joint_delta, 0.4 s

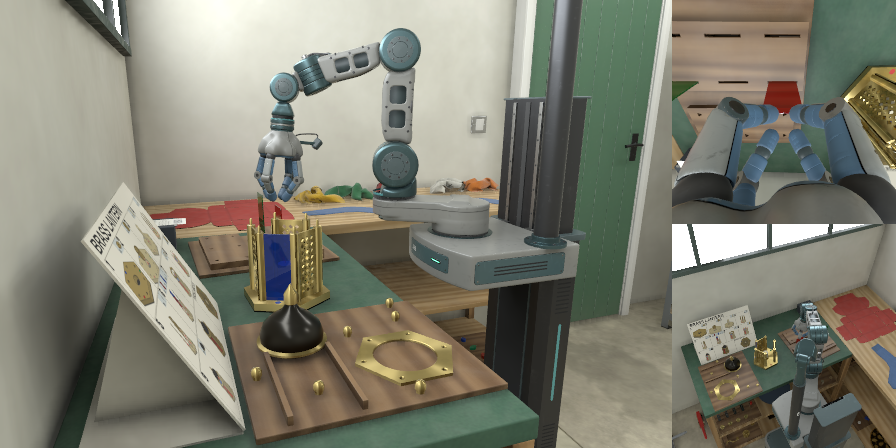R joints 33 -11 -9 122 -7 61 -65, 484 -176 181, 11 2 -99, 64 76 9, 25, tips 0 -22 157, 23 0 157, 0 22 157, -22 0 158. Torso joints 585. Base. Camera 693 1013 394, -28 -93 -24, -96 30 -1

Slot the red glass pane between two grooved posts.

R501500500505505495498501t500500500i500500500m500500500r500500500 B500500500
